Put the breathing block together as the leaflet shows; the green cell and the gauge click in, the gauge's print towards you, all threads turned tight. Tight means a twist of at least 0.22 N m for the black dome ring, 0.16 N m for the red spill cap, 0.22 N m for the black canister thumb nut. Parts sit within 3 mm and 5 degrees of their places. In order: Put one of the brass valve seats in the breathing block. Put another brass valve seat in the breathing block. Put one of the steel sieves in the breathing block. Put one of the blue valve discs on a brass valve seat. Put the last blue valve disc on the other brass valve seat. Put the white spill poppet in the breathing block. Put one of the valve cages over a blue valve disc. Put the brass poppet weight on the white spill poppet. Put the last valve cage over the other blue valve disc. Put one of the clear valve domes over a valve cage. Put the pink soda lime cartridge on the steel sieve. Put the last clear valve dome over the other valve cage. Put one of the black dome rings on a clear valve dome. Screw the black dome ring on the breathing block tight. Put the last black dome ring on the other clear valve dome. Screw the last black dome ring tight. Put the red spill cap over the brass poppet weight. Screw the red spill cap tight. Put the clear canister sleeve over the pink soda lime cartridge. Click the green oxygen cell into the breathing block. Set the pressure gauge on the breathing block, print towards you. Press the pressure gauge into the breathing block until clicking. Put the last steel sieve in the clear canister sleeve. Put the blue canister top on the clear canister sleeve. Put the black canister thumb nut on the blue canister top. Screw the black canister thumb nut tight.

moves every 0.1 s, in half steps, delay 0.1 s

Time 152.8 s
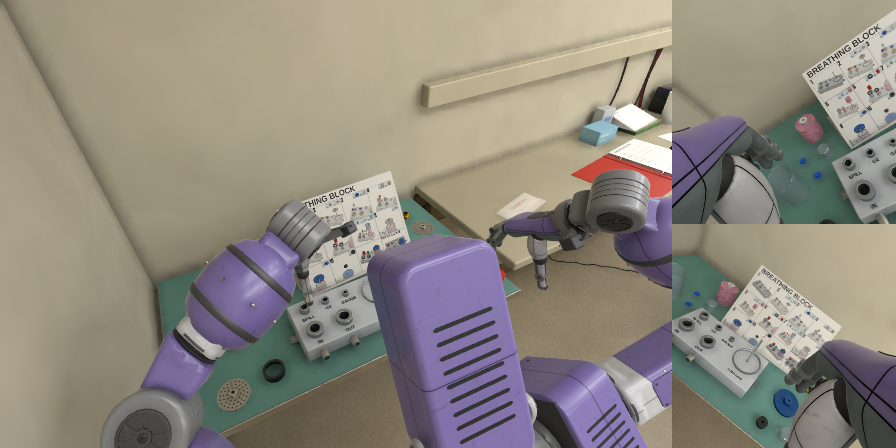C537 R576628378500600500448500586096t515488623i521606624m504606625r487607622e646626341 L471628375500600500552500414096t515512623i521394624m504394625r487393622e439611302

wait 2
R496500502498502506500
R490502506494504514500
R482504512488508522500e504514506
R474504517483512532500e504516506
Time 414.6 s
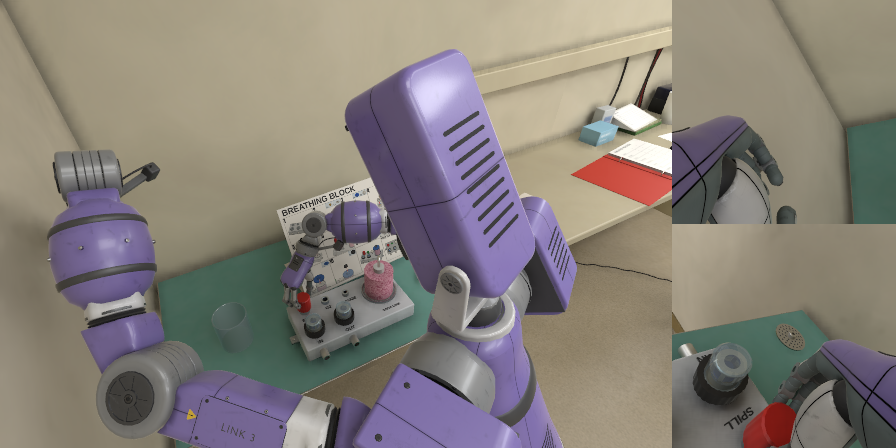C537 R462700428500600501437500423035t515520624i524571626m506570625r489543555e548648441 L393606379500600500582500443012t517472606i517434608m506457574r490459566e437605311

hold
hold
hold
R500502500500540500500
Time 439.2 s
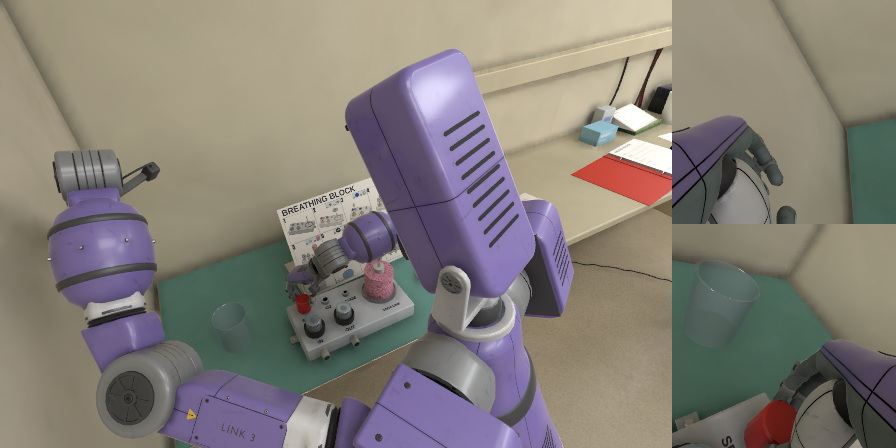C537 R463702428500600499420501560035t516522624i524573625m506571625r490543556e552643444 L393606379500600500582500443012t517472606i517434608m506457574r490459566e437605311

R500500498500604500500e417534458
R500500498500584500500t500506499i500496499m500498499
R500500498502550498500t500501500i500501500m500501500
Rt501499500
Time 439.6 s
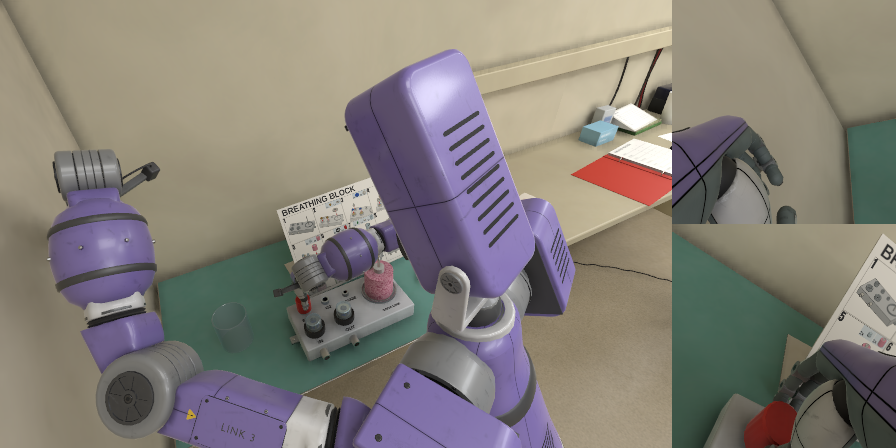C537 R463702428500600499476501597035t515521624i524572625m506571625r490543556e538650437 L393606379500600500582500443012t517472606i517434608m506457574r490459566e437605311

R500500500500500500500t501499500i500502500m500501500
R500500502500472500500t501498500i500502500m500502500
R500502502500432500500t501497500i500503500m500503500
R500500500500402500500t500495500i500504500m500505500r500499504e575464545
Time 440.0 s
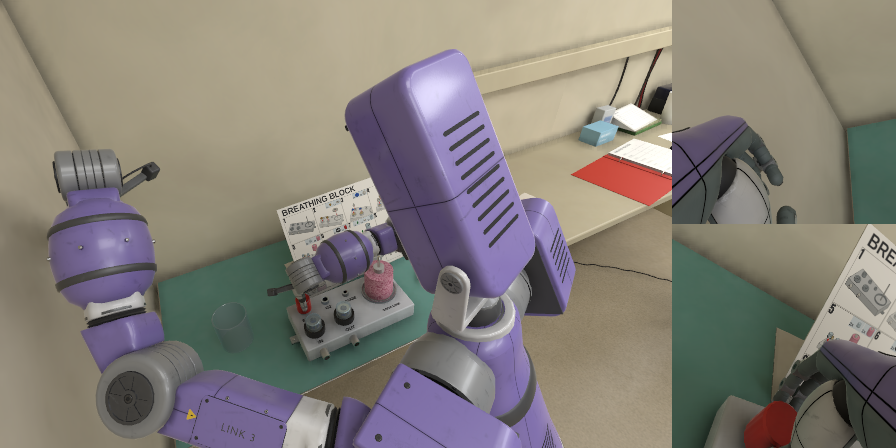C537 R463702428500600500477500597040t515520624i524575625m507574625r490543556e537650436 L393606379500600501582500443012t517472606i517434608m506457574r490459566e437605311

R502500500498390500500r500499505
R502500500498388500500i499502500r500499505
R502500500498390502500r500499505
R502500500498398502500r500499505e544456521
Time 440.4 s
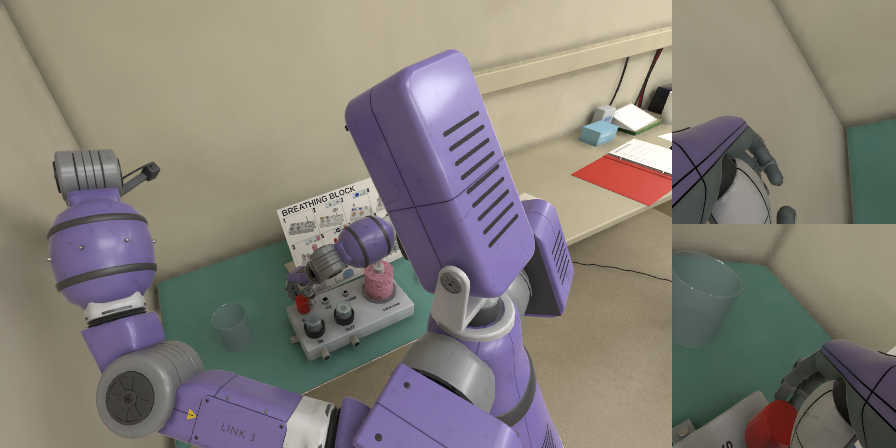C537 R463702428501600500418501557048t515515624i524578625m507578625r490542561e552643444 L394606379500600501582500443012t517472606i517434608m506457574r490459566e437605311

R500498502498408502500r500499504
R498498502498418502500e500456512
R498498502498424502500
R498498504500426500500
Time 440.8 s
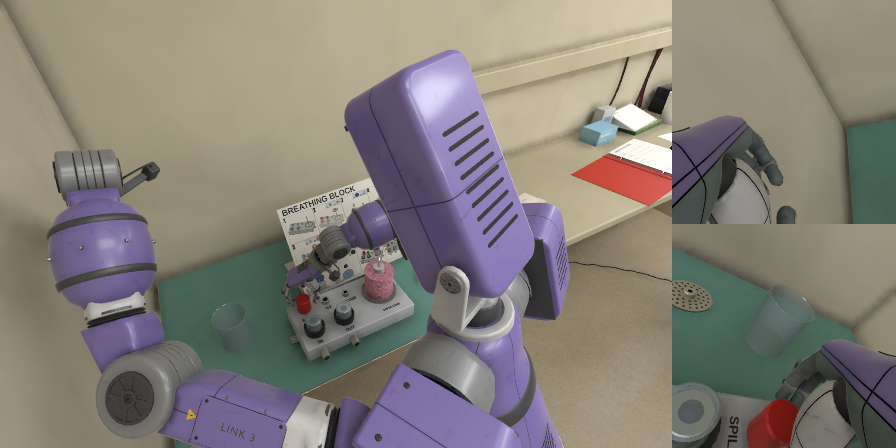C537 R463703428501600501400501494049t515515624i523579625m507579625r490540566e557634448 L393606379500600501582500443012t517472606i517434608m506457574r490459566e437605311

R498498502500426500500
R498498500500420500500e468532487
R498500500498408500500
R500502498498398500500
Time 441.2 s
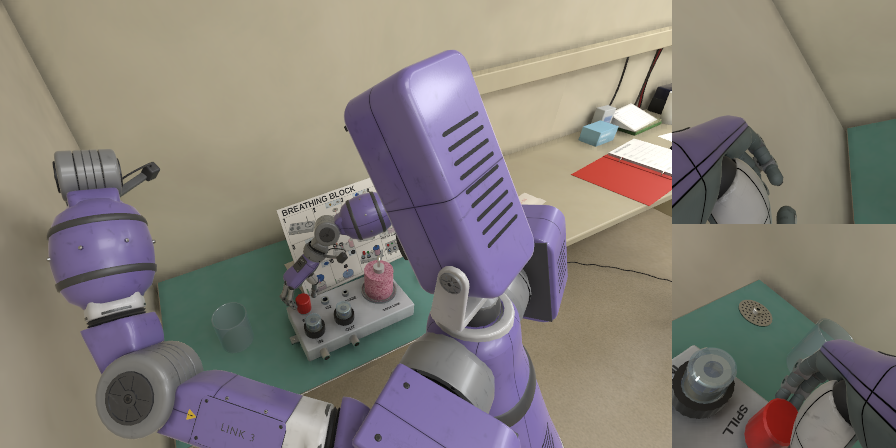C537 R463702429501600501417501445049t515515624i523579625m507579625r490540566e552635447 L393606379500600501582500443012t517472606i517434608m506457574r490459566e437605311

R498500500498392502500
R498498498500406500500t500505500i500495500m500495500
R498498500500438500500
R500500500502468500500t500505500i500495500m500495500
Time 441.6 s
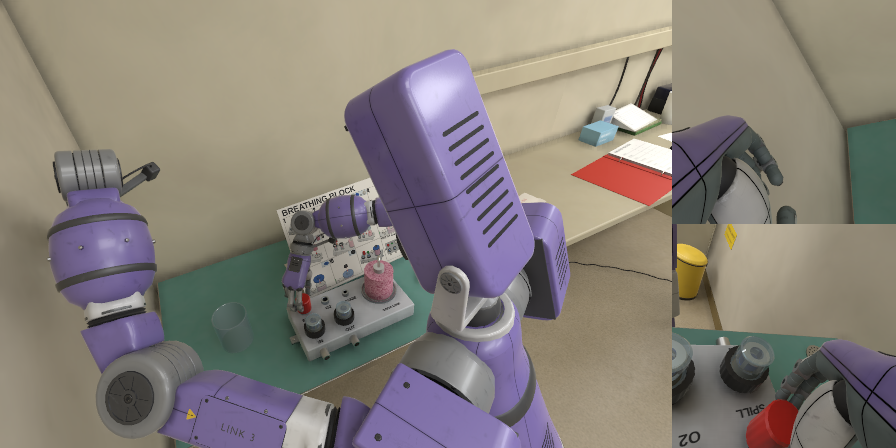C537 R463702428500600499472499404047t515516624i523578625m507577625r490540566e537639441 L393606379500600500582500443012t517472606i517434608m506457574r490459566e437605311

Rt500504500i500495500m500495500
R502500502t500504500i500495500m500495500
Rt500504500i501500500m500501500
Rt500503499i500498499m500498499
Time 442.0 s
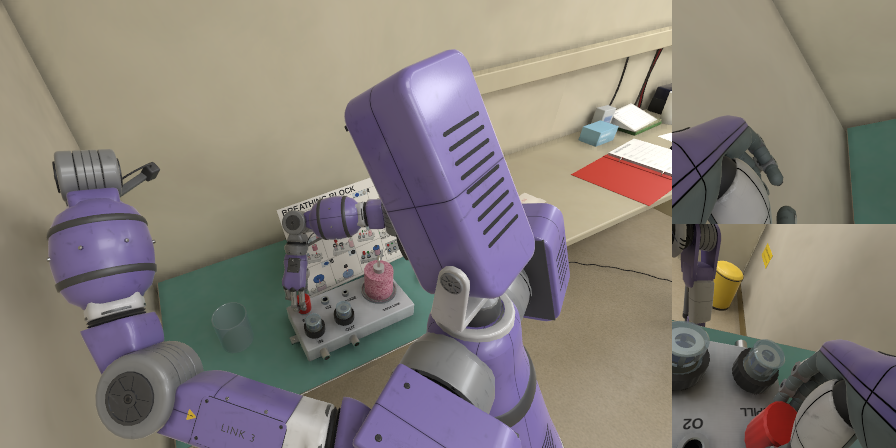C537 R463702428499600500486500401037t515521625i524573626m506573626r490540566e532639439 L393606378500600501582500443012t517472606i517434608m506457574r490459566e437605311

R500502502500518500500t500511498i499494499m500494498r500500498
R500502502500548500500t501520495i498488497m499488496r500500497
R502500502500572500500t502527492i498485496m499485495r500500497
R502500502500582500500t503526492r500500497e579492528
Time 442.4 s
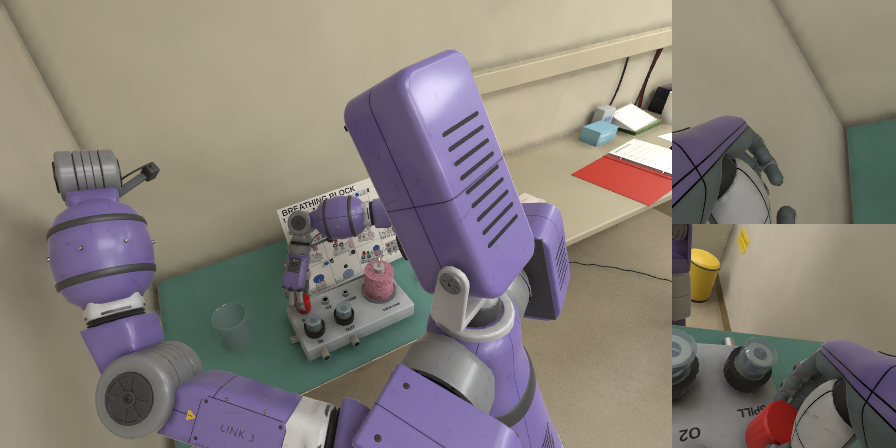C537 R463702428500600500465500406034t515523624i524572625m506572625r490540564e537640441 L393606378500600501582500443012t517472606i517434608m506457574r490459566e437605311

R500500502500584500500t503527492i498484497r500500497
R500500502500584500500r500500497
R500500502500576500500t503526492r500500497
R500500502500558502500
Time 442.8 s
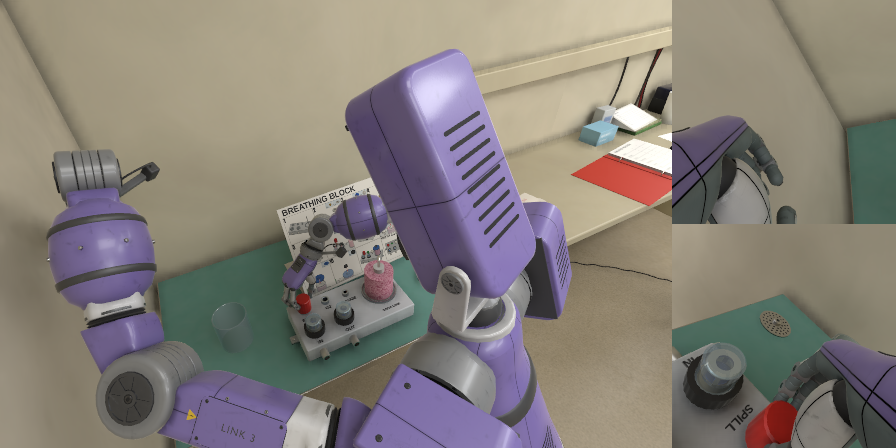C537 R463702428500600500420501440033t515523624i524572626m506572625r490541560e551638446 L393606378500600501582500443012t517472606i517434608m506457574r490459566e437605311

R500500502500546502500i498484496r500501497
R500500502500540500500
R500500502500540500500e508488504
R500500502500540500500t502524493i498486496m500488496r500501499
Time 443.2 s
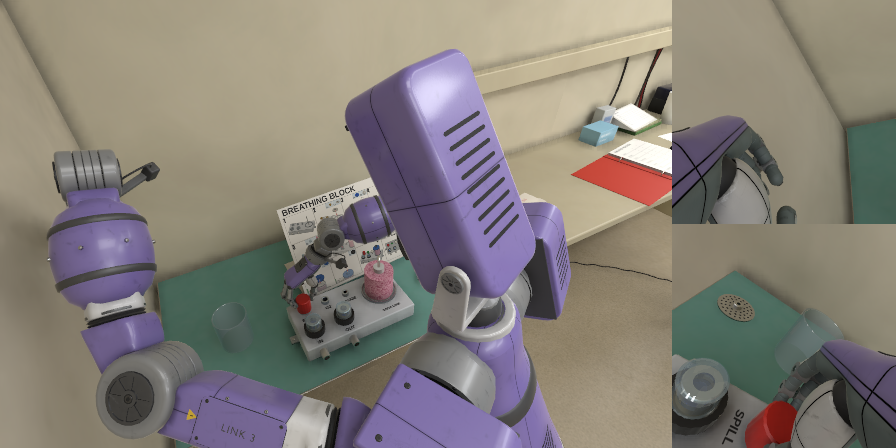C537 R463702428500600500405500470033t516523624i524572626m506571625r490541557e556636447 L393606378500600501582500443012t517472606i517434608m506457574r490459566e437605311

R500500500500538500500t501519495i499489497m500490497
R500502500500540500500t501522494i498488497m500489497r499502499
R500500502500540500500t502525493i498486497m500488497
R500500502500540500500t504527491i498485496m500486495
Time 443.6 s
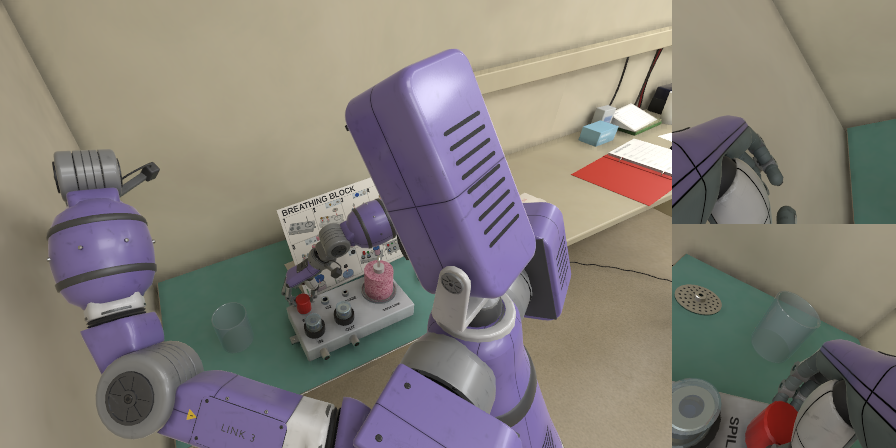C537 R463702428500600500400500497034t514523624i524571625m506572625r490543555e558636447 L393606378500600501582500443012t517472606i517434608m506457574r490459566e437605311

R500500502500540500500
R500500502500542500500
R500500504500540498500t507527491
R500500504502540498500
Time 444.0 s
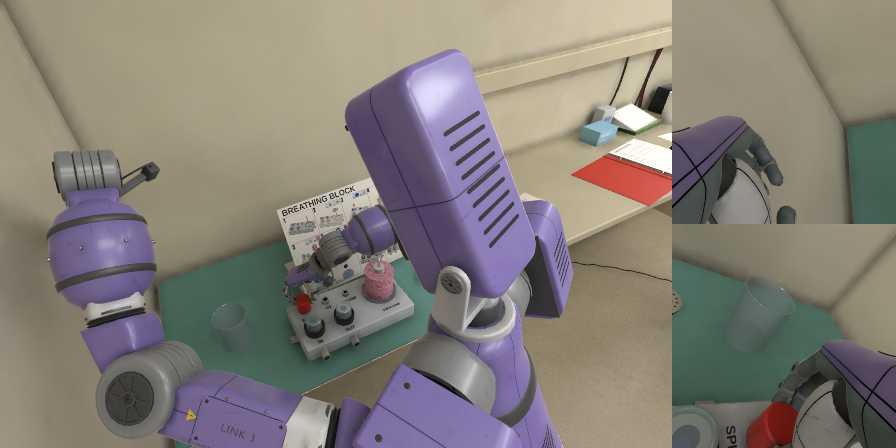C537 R463702428500600500403500524033t511523624i525570625m507572625r489544555e557639446 L393606378500600501582500443012t517472606i517434608m506457574r490459566e437605311

R500500504502536500500
R500500504500526500500t509528491
R500500504500518500500e490500500
R500500504500516498500t511528491
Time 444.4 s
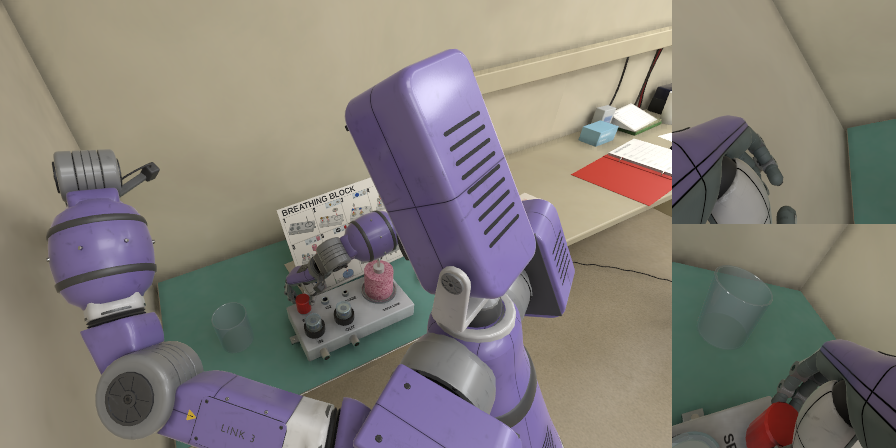C537 R463702428500600500410500543033t511523624i525570625m507571625r489544555e555642445 L393606378500600501582500443012t517472606i517434608m506457574r490459566e437605311

R500500504500516498500
R500500500500496500500
Rt514529491i496486496
hold
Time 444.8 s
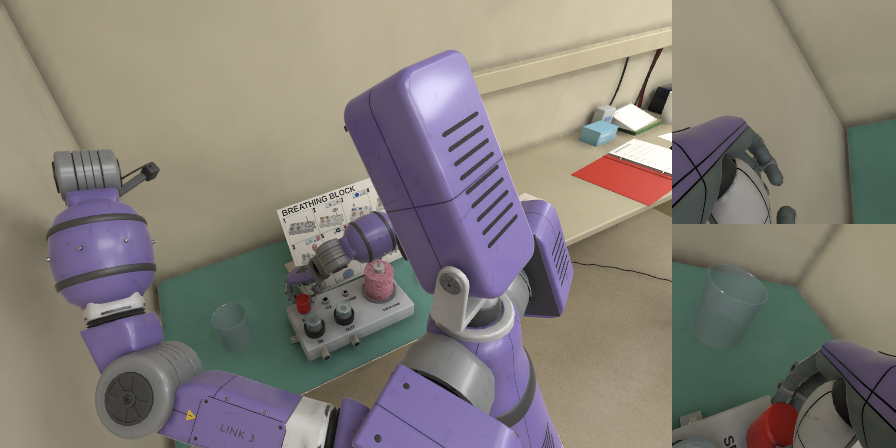C537 R463702428499600500411499545033t511523624i525570625m507571625r489544555e554642445 L393606378500600501582500443012t517472606i517434608m506457574r490459566e437605311

hold
Rt514529491
Rt509518496i498492498m499491497
Rt502503500i500499500m500498500
Rt500499500i500501500m500501500
Rt500499500i500501500m500501500
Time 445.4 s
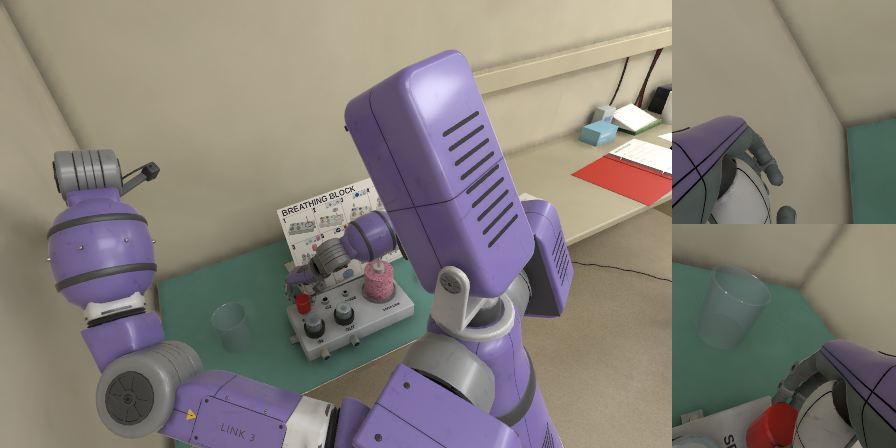C537 R463702428499600500410499544035t510521624i525571625m507572625r489544555e555641445 L393606379500600501582500443012t517472606i517434608m506457574r490459566e437605311

Rt501499500i500502500m500502500
Rt501498500i500502500m500502500
Rt502492500i499508500m500507500r500499503
R500500500t503492500i499509500m500507500r500499505
Rt503495500i499506500r500499505
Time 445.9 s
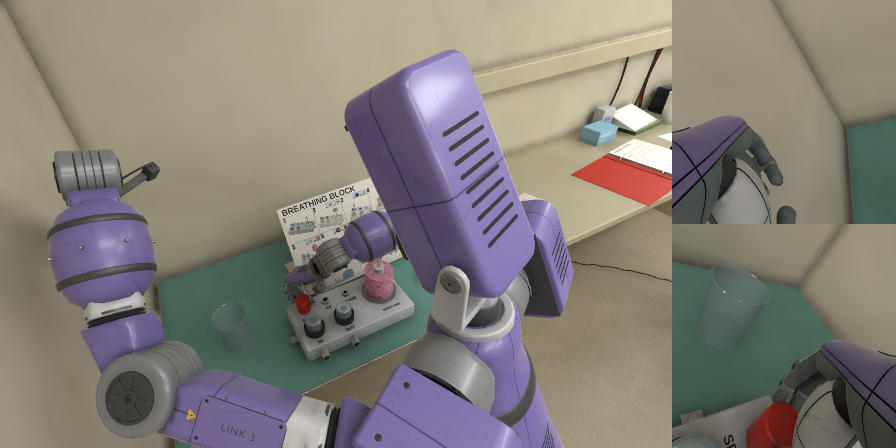C537 R463702428500600500411500545043t511517624i525575625m507576625r489543556e555642445 L393606379500600500582500443012t517472606i517434608m506457574r490459566e437605311

Ri499502500r501499505
Rt502500500r501499505
Rr500498504
R500494500r500499503
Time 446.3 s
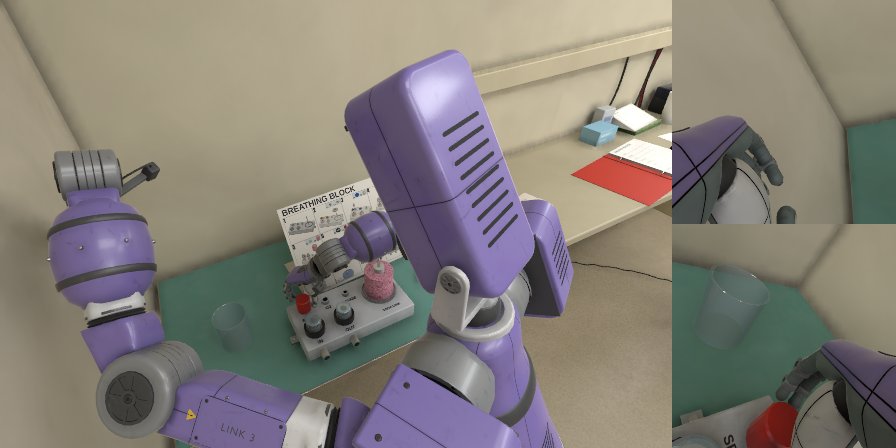C537 R463702428500600500411500545054t514512624i524581625m507581625r490542563e555642445 L393606379500600501582500443012t517472606i517434608m506457574r490459566e437605311

R500478500
R500462500t500496500i500504500m500504500r500500501
R500456500t500490500i500510500m500510500
R500466500t500485500i500514500m500514500
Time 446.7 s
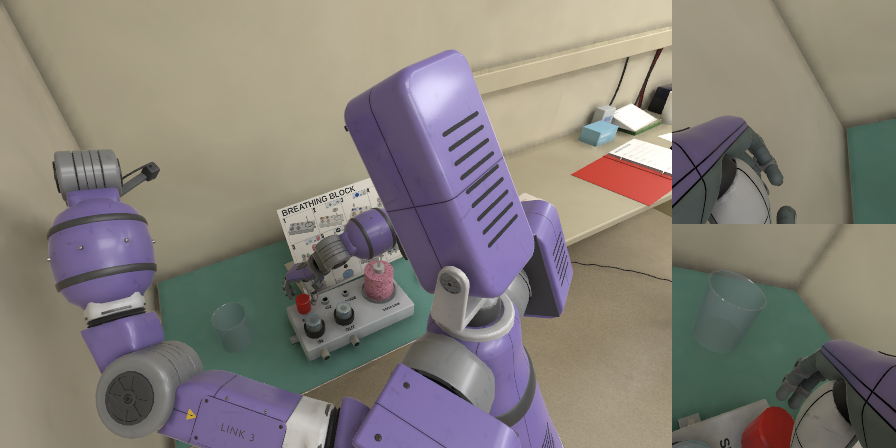C537 R463698428499600500411499545055t515512624i524582625m507582625r490541566e555640446 L393606379500600501582500443012t517472606i517434608m506457574r490459566e437605311

R500480500t500483500i500516500m499516500
Rt500485499i500514499m499515500
R500500500i500509499
Rt500496499
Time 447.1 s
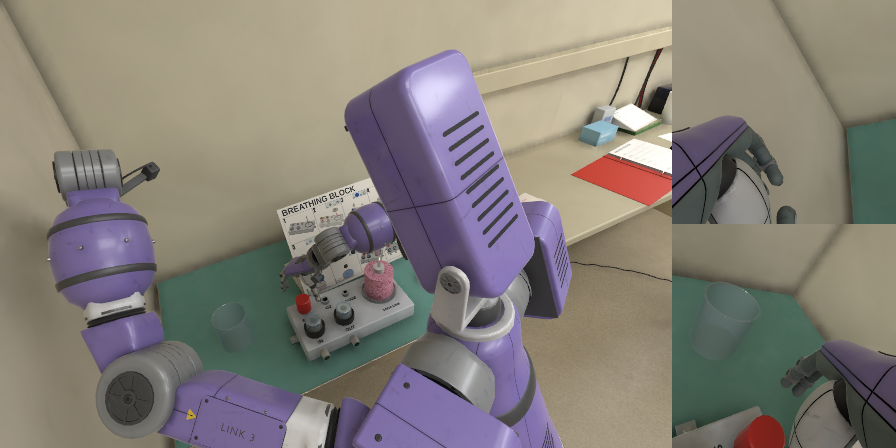C537 R463694428500600500411499545095t515492624i524602625m506601626r490540566e555638446 L393606379500600501582500443012t517472606i517434608m506457574r490459566e437605311

hold
hold
Re506528492
Re510552484
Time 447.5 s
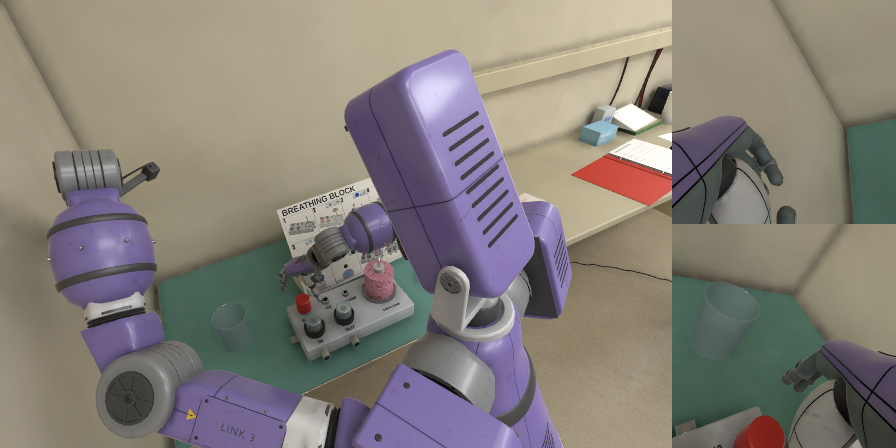C537 R463694428499600500411499545096t515488623i524604625m506606626r490540566e555638446 L393606379500600501582500443012t517472606i517434608m506457574r490459566e437605311

Re510562478
Re507560474
Re505560470
R500500500e503562466
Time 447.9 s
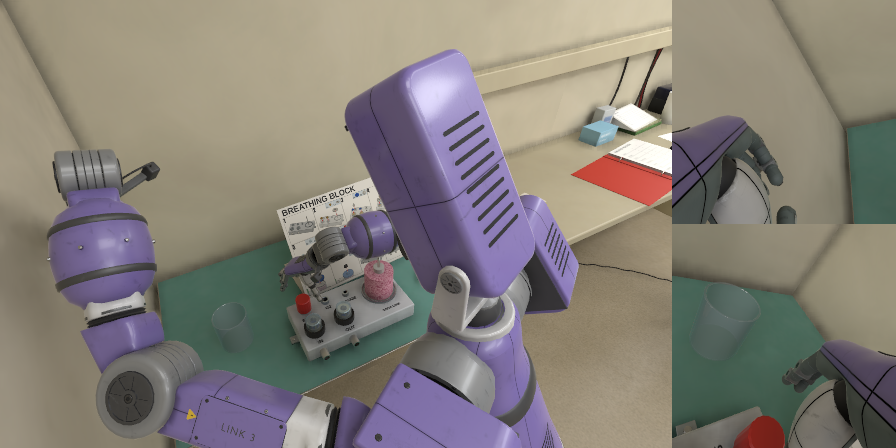C537 R463694428500600500411500545096t515488623i524604625m506606626r490540566e557649442 L393606379500600501582500443012t517472606i517434608m506457574r490459566e437605311

Re499564462
Re495564458
Re493564452
Re489562448
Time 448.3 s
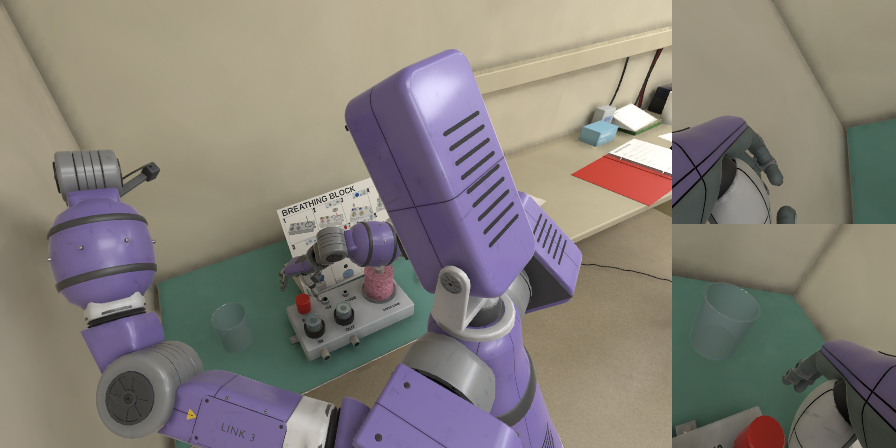C537 R463694428500600500411500545096t515488623i524604625m506606626r490540566e557662435 L393606379500600500582500443012t517472606i517434608m506457574r490459566e437605311

Re487556446
hold
Re496514484
hold
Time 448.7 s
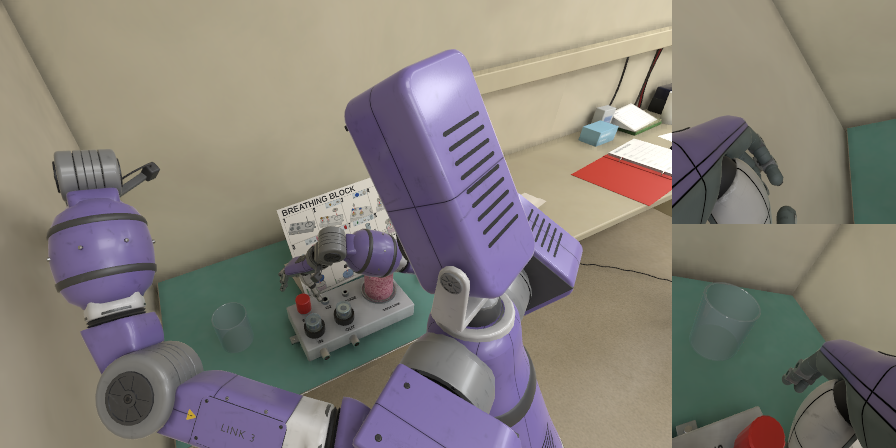C537 R463693428500600500411500545096t515488623i524604625m506606626r490540566e555672425 L393606378500600501582500443012t517472606i517434608m506457574r490459566e437605311

hold
hold
R480498494500496500500
R456494489500492500500
